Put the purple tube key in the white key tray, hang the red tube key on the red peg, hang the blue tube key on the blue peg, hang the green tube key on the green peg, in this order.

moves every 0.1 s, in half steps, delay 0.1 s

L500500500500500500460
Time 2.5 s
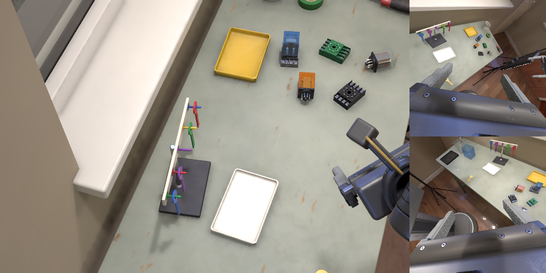C556 R629705448440568458443501582110e729680483 L549685368495566575587465536110e565665257

L497508503500500500460
L489520506500500500460
L477540514
L463560519500498500460
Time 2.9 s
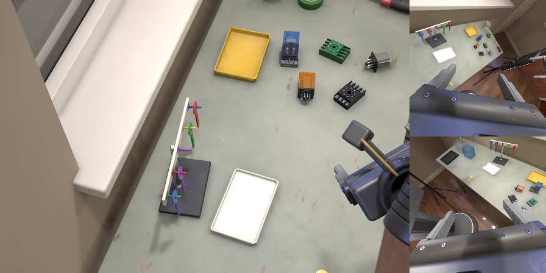C556 R629705448440568458443501582110e729680483 L547689369496566575587465536080e562667258

L454576526500498500460
L449586528498498499466
L443592530
L443594530499498502500
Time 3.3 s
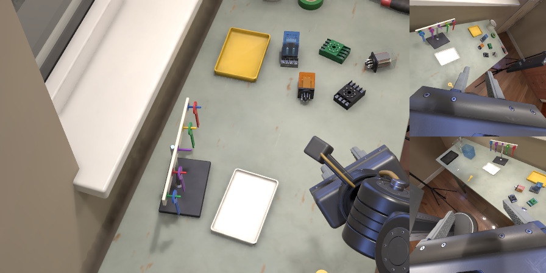C556 R629705448440568458443501582110e729680483 L537707375496567574586465537032e553674263

L443592530
L443590530499496502500
L443590530497494501500
L442594532497492501500
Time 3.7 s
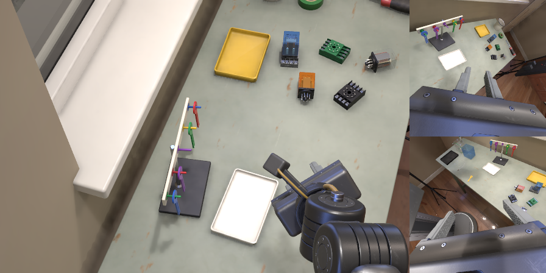C556 R629705448440568458443501582110e729680483 L525726382494567574586466538032e545679270

L442590533495486502500
L443584536489478504500
L447574536485470504500
L454560535484466506500
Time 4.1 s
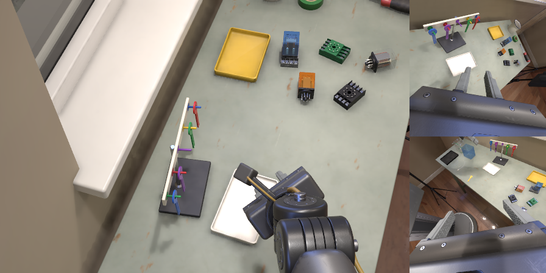C556 R629705448440568458443501582110e729680483 L514744389483572568580470552032e536684281

L460546531484464506500
L464538528486464507500
L469532526486462507500
L472528523488462508500
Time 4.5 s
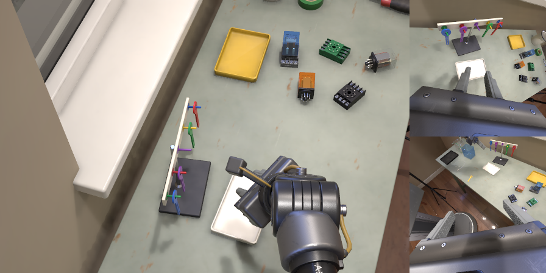C556 R629705448440568458443501582110e729680483 L507752395465577553566480573032e527693297

L472524523487462510500
L472522523489462510500
L477520523490466509500e476530599
L484516517492472509500e483512584
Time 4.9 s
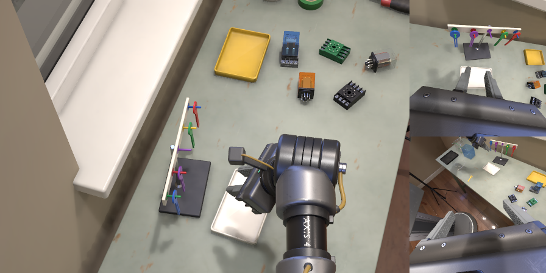C556 R629705448440568458443501582110e729680483 L502758400449578536546489588032e522701316

L488512517494476508500e487490575
L489512515494476508500e488464578
L483514514494474508500e491442586
L480514515493472510500e499438598
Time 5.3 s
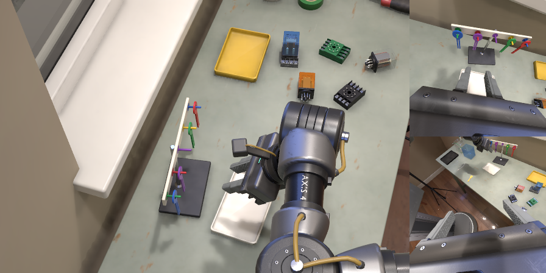C556 R629705448440568458443501582110e729680483 L499761403439576524531495595032e520695332

L473514512493476510500e503450587
L469514510494482508500e506470566
L469512506496488505500e505486537
L472508503e503492514
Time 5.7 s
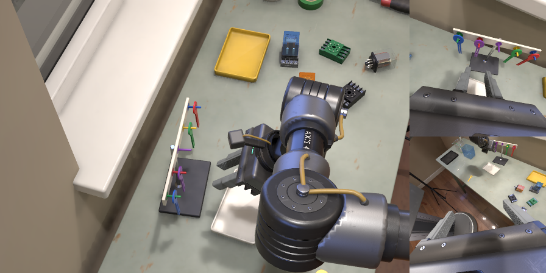C556 R629705448440568458443501582110e729680483 L493763406432573512518500598032e521687346

L479506502e501494498
L488504501e501490498
L496502500
hold
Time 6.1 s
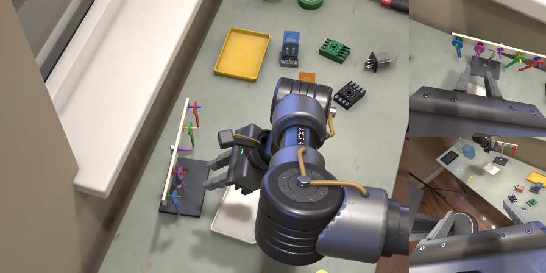C556 R629706448440568458443501582110e729680483 L490764406432573512518501598032e521686346

hold
hold
L490508498
L477516498
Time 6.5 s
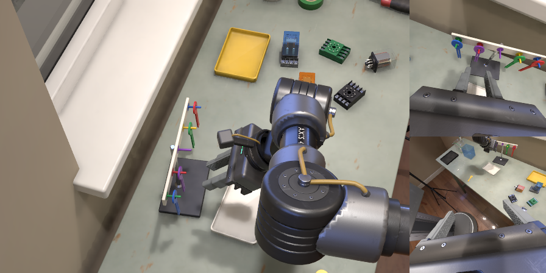C556 R629705448440568458443501582110e729680483 L489765406432573512518500598032e521686346

L462526497
L455526498
L457518499
L466508503
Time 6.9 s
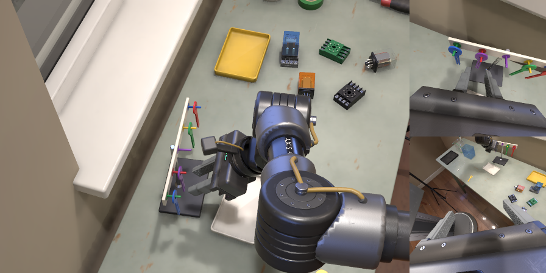C556 R629705448440568458443501582110e729680483 L481769406432573511518501598032e521689344

L479500502
L490498502
hold
L499500502
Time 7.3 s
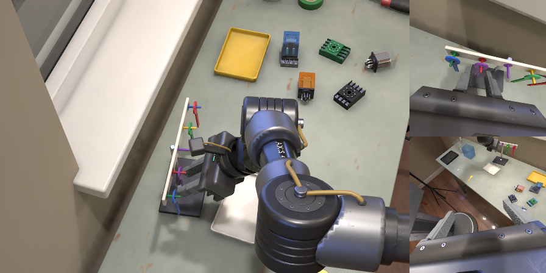C556 R629705448440568458443501582110e729680483 L478770407432573512518500598032e521689344

hold
hold
hold
L500498500500500500468
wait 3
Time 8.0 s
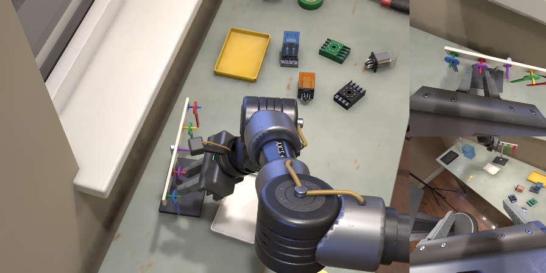C556 R629705448440568458443501582110e729680483 L478770407432573512518500598010e521689344

hold
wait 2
L503498499
L508496497
L514494497
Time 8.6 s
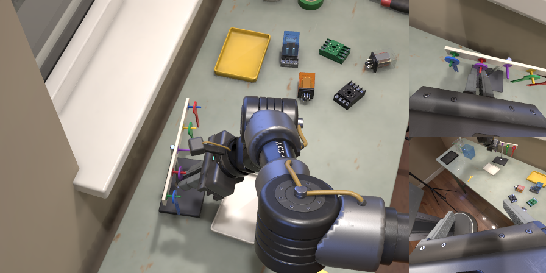C556 R629705448440568458443501582110e729680483 L478769406432573512518500598008e521689343

L519496497
L523496497
L528498495508496497500
L532500497518488493500
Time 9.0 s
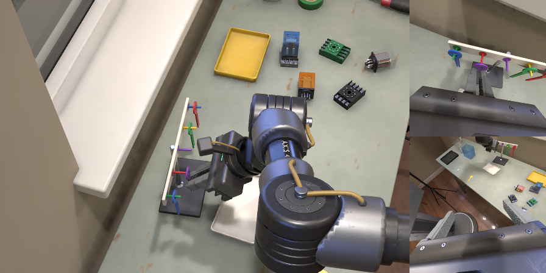C556 R629705448440568458443501582110e729680483 L483768406433573513517498599008e521689343

L534506497532476488500
L535512500545464483500
L530518502554458478500
L524520504557456475500e496510459
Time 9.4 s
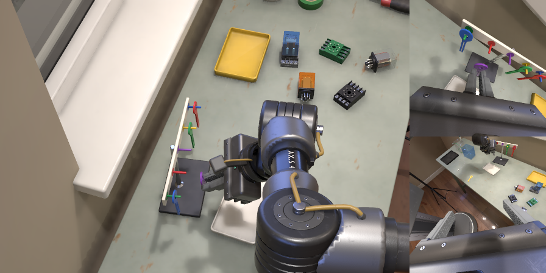C556 R629705448440568458443501582110e729680483 L490771406438576520492469595008e520691337

L521520507555456474500
L521520507554456471500
L520520504551454468500
L519520506550454465500
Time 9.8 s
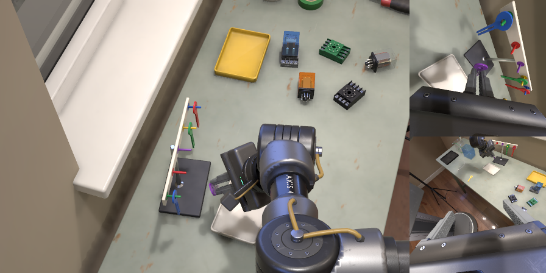C556 R629705448440568458443501582110e729680483 L494775407446578530455443569008e520694329

L521520507550454465500
L522520505547454464500
L522520505546454461500
L521520507544452458500
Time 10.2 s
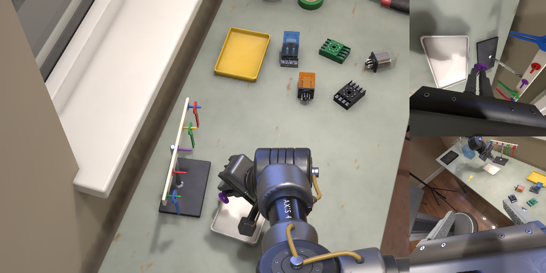C556 R629705448440568458443501582110e729680483 L498779408455580540423443527008e521697323

L519518506543452458500
L520518504541454457500
L520520504539454456500
L522520505536454453500
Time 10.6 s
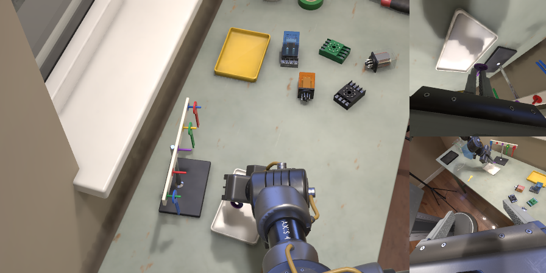C556 R629705448440568458443501582110e729680483 L502784409465579550406469484008e522700318

L519516506530458456500
L516514503525466463500
L511512500517478477500
L504512500e499498502
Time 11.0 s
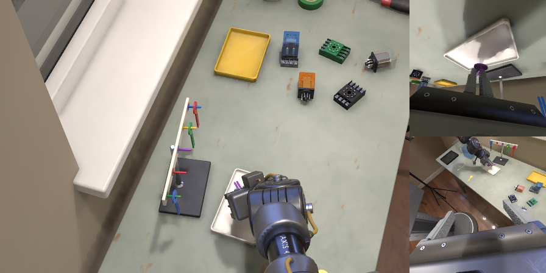C556 R629705448440568458443501582110e729680483 L506787410473578556409499458008e522702315

L502512501502500496500
L499510502
L500508500500500500500
hold
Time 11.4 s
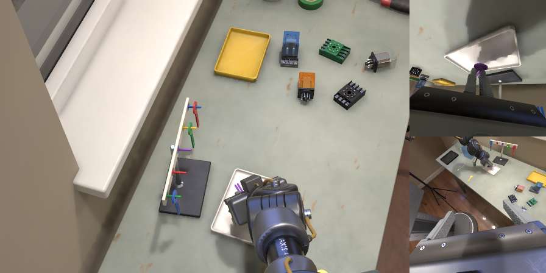C556 R629705448440568458443501582110e729680483 L506789410474578556410500457008e522702316

hold
hold
L501508498
L503516497499502502500
L504520495
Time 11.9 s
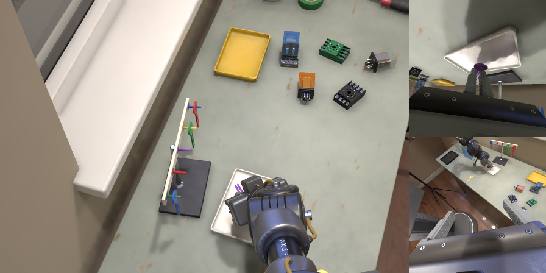C556 R629705448440568458443501582110e729680483 L506790410473578556410500457008e522702317

L503518497
L501514498
L501510498
L501506498
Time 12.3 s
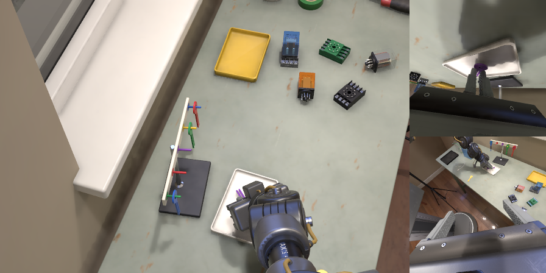C556 R629705448440568458443501582110e729680483 L506794409473578556409499458008e522703317

hold
hold
hold
L500500500500500500524
hold
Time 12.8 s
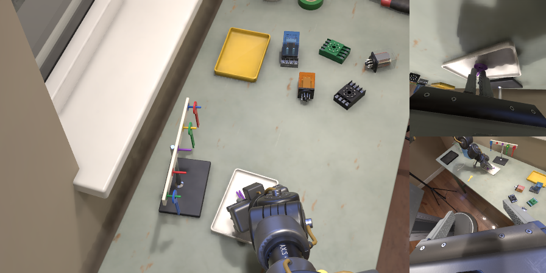C556 R629705448440568458443501582110e729680483 L506794409473578556409499458008e522704317

hold
hold
hold
hold
L500494500
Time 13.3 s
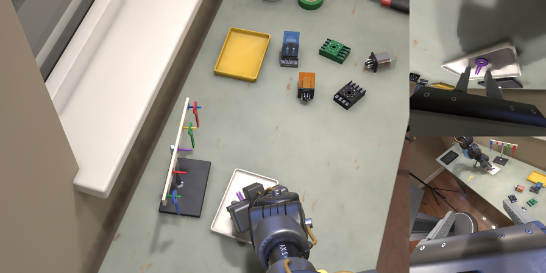C556 R629705448440568458443501582110e729680483 L506794409473578556409499458032e522704317

L500486500
L500476500498506505500
L500468500491514516500
L498462505483524528500
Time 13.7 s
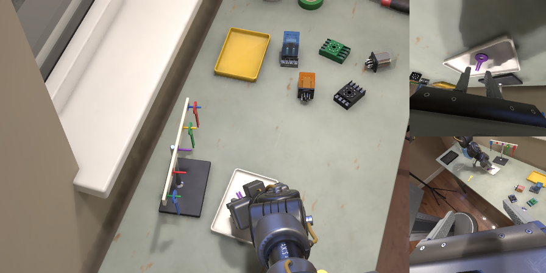C556 R629705448440568458443501582110e729680483 L506790409472578556408494462032e522702316

L494458515473536541500
L491462525466544548500
L489472535460548550500
L487480540457548549500e490488577
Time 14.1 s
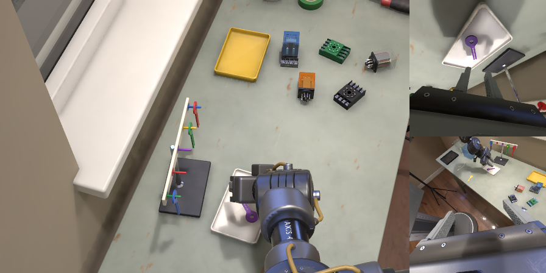C556 R629705448440568458443501582110e729680483 L505783413462579549409459495032e521700323

L486484542455550548500e493482585
L488484543453550547500
L488484543452550544500
L488482543448548543500
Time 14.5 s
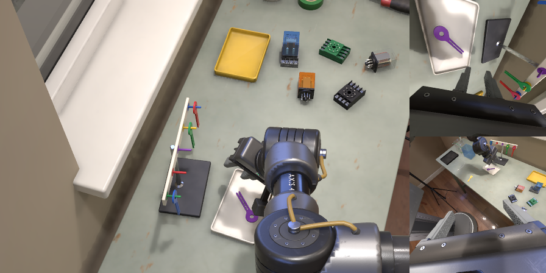C556 R629705448440568458443501582110e729680483 L502779422451578539434438542032e521697340

L487482540447546540500
L488482543445546537500e519474602
L489484541443548536500e521472601
L489482541442546533500
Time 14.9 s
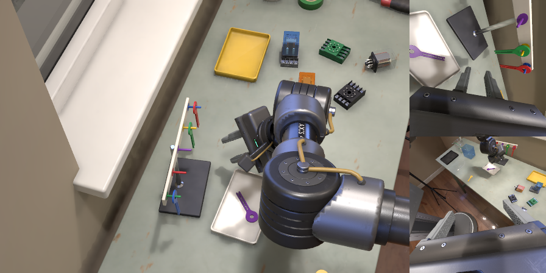C556 R629705448440568458443501582110e729680483 L499776431441576528472449581032e524692360

L489482541441546531500
L489482541440544528500
L488484536443538525500
L484486532454530519500
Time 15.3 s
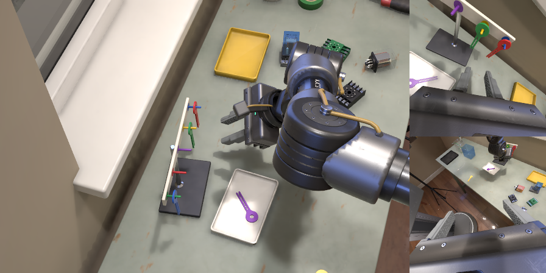C556 R629705448440568458443501582110e729680483 L497772439432572516509486599032e532688378

L475490522471518511500
L469496510487508505500
L472498505
L479500504500502500500
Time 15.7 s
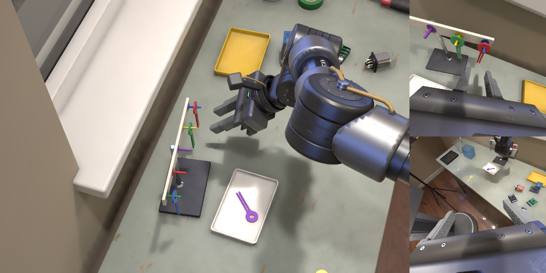C556 R629705448440568458443501582110e729680483 L491771442430570513517500598032e535688383

L486500503e494510493
L493500501500500500500e494514493
hold
hold
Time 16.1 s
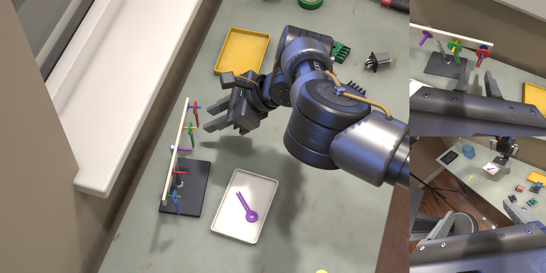C556 R629705448440568458443501582110e729680483 L489771443430570513518500598032e534690382

hold
hold
L488500501
L475500502
L471500502
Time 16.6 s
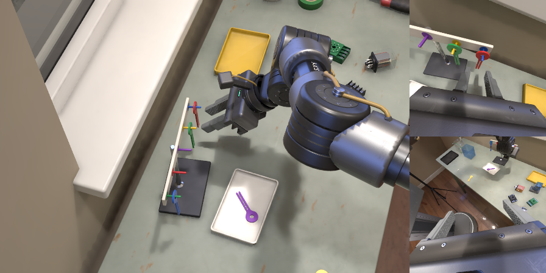C556 R629705448440568458443501582110e729680483 L487771443430570513518500598032e534690382

L473500501
L481500503
L488498501
hold
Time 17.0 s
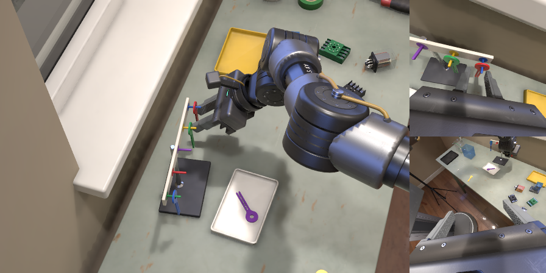C556 R629705448440568458443501582110e729680483 L483771444430570513518500598032e534691382

L498500499
hold
L500500500
hold
L500498500500500500468
hold
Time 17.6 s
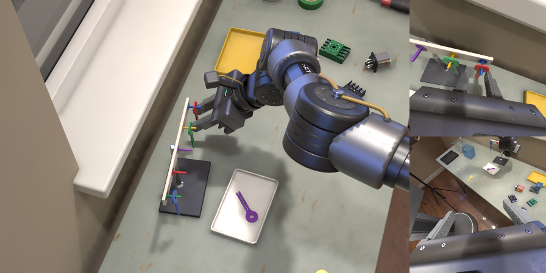C556 R629705448440568458443501582110e729680483 L483771444430570513518500598032e534691382

hold
hold
hold
hold
